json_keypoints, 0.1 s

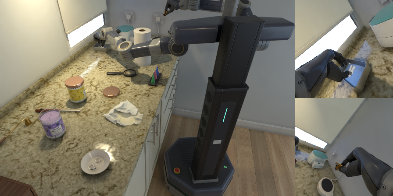R 538 214 296, 53 37 -76, 63 43 65, 0, tips 15 37 125, 18 50 125, 6 45 63, -10 43 56, -22 42 51. L 617 699 54, 36 19 -91, -79 -45 -40, 20, tips 15 -29 124, 23 -65 125, 6 -64 125, -10 -40 66, -21 -39 60. Base. Camera -930 459 678, 79 -6 -61, -8 -100 -1
{"right": {"points": [473.5, 170.1, 387.7, 531.3, 209.7, 289.7, 543.8, 218.4, 302.7], "thumb": [14.8, 36.6, 125.2], "index": [17.8, 49.5, 125.2], "middle": [6.2, 44.7, 62.6], "ring": [-9.6, 42.8, 55.8], "little": [-21.9, 42.0, 50.8]}, "left": {"points": [574.1, 675.3, 163.4, 600.7, 689.5, 45.5, 632.8, 707.8, 61.9], "thumb": [15.0, -29.2, 124.3], "index": [23.5, -64.7, 125.2], "middle": [6.1, -64.4, 125.3], "ring": [-9.8, -40.1, 66.0], "little": [-21.5, -39.3, 59.9]}, "base": [0.0, 0.0, 0.000]}

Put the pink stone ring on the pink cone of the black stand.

{"right": {"points": [472.8, 169.5, 388.1, 530.6, 209.2, 290.1, 543.1, 217.8, 303.1], "thumb": [16.4, 55.5, 118.4], "index": [19.7, 33.6, 118.3], "middle": [6.2, 44.7, 63.0], "ring": [-10.1, 42.4, 56.0], "little": [-21.6, 42.0, 50.7]}, "left": {"points": [558.1, 672.8, 188.7, 580.7, 685.5, 69.8, 611.1, 707.6, 84.8], "thumb": [15.0, -29.3, 124.3], "index": [23.4, -64.5, 125.2], "middle": [6.1, -64.7, 125.7], "ring": [-9.9, -40.2, 65.1], "little": [-21.3, -39.3, 60.0]}}
